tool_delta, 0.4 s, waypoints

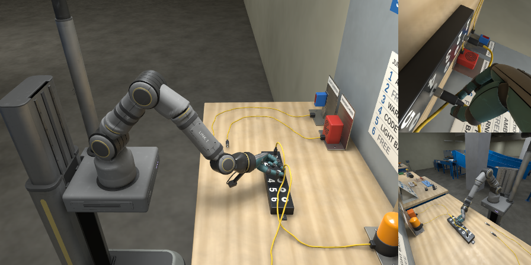R 242 698 812, 86 42 -29, 36 -10 93, 6, tips 12 26 104, 14 53 105, 6 37 53. Base. Camera 773, -2 55 83, 100 4 0

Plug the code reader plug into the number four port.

R498501499499500502505t500495500i499503500m499499509 B500500500
